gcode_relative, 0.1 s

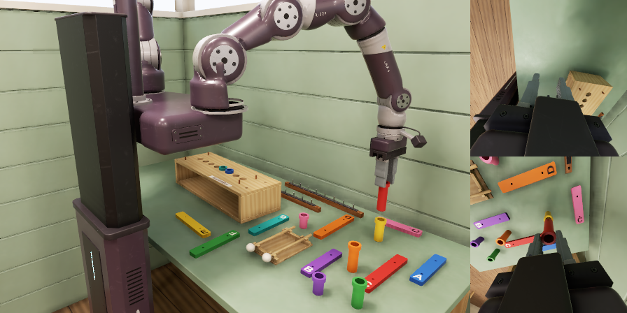R 471 -393 945, 2 -1 -100, 100 -7 2, 29. L 141 444 1016, 0 0 -100, 100 -6 0, 37. Base. Camera -431 -825 1298, 62 73 -30, 76 -65 0

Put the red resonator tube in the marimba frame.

T1 G91 G1 X-5.9 Y23.4 Z4.2 A0.0 B0.0 C0.0 S0.3
